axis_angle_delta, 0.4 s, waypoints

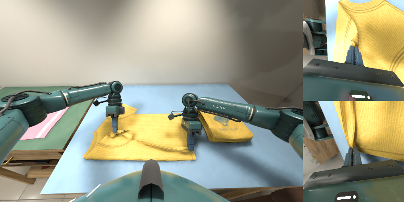R 331 -173 162, -64 -1 -77, 77 1 -64, 3. L 415 179 172, -64 -1 -77, 77 1 -64, 3. Base. Head 0 41. Camera 113 0 625, 75 0 -66, 0 -100 0

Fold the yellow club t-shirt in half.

right position: 0.0 0.0 -0.3; rotation: 0.02 -0.98 -0.21 0.4; gripper: 0.1
left position: 0.1 0.1 -1.1; rotation: 0.31 -0.95 -0.04 0.4; gripper: 0.0
base: 0.0 0.0 0.0
